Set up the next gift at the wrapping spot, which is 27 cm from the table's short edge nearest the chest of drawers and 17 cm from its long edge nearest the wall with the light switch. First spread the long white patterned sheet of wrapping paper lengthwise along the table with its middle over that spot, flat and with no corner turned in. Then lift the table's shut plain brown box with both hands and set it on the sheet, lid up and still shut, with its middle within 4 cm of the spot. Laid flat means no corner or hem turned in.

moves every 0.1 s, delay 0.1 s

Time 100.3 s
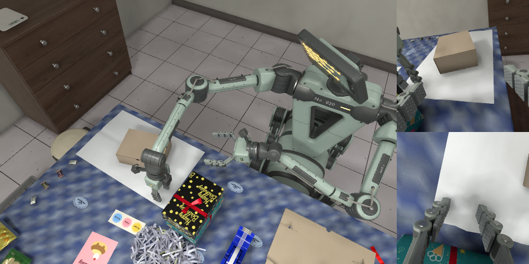C552 R467740363500600500544500590047e498681442 L511717399407529524525500597116e640720345

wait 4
R500500500500500500503
R500497500
R499491500
R499484500
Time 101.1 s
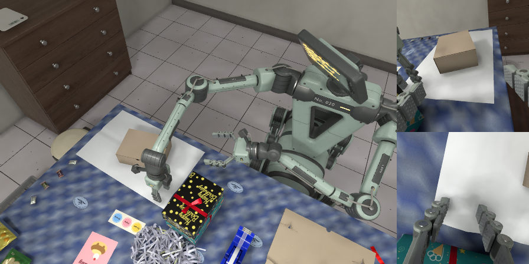C552 R467740363500600500544499590047e498681442 L511717399407529524525500597116e640720345

R499480501
R499477502500500500520
R497473504
R495470506500500501540
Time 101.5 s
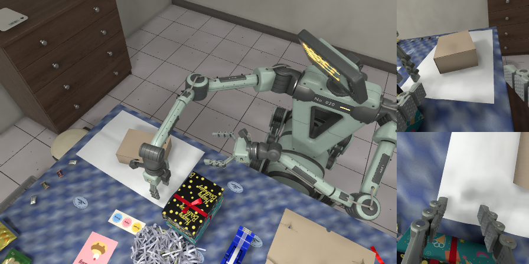C552 R467732363500600500544500590055e498678442 L511717399407529524525500597116e640720345

R492470511501498502540
R491471517502497503536
R490472521502496504500
R490472522502495505500
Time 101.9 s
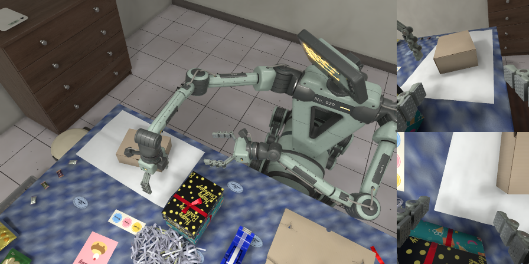C552 R463719368497600501542500591107e498673444 L511717399407529524525500597116e640720345

R490473523503495506500e500487517
R490475522503496505500
R492481517502497504500
R496489510501498502500
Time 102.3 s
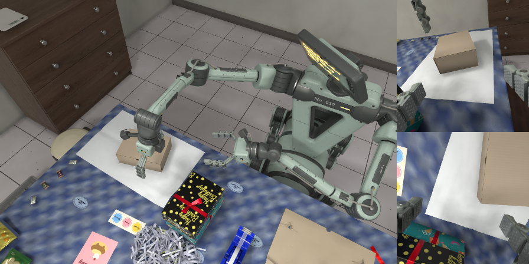C552 R459707378489599504536500593116e498668451 L511717399407529524525500597116e640720345

R498495504501499501500
hold
R500500500
hold
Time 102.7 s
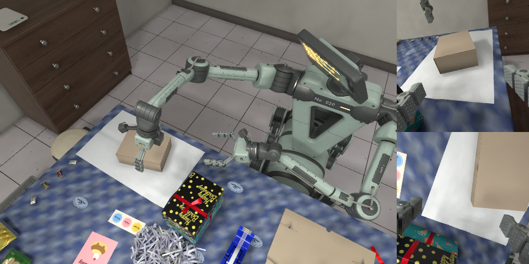C552 R458703381487599504534500594116e498667453 L511717399407529524525500597116e640720345

hold
hold
hold
hold
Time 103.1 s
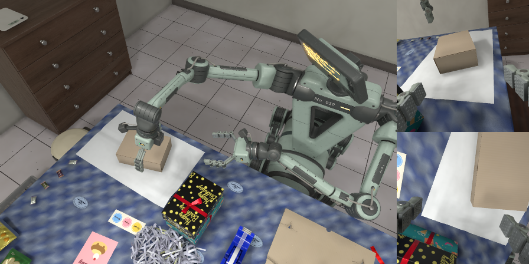C552 R458704381487599505534500594116e498667453 L511717399407529524525500597116e640720345

hold
hold
hold
hold
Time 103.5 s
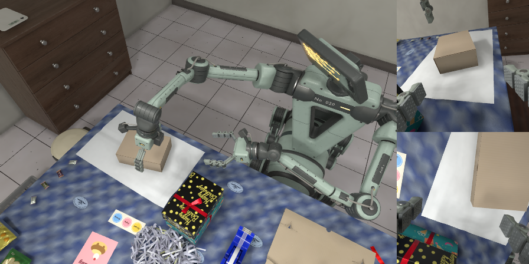C552 R458704381487599505534500594116e498667453 L511717399407529524525500597116e640720345

done
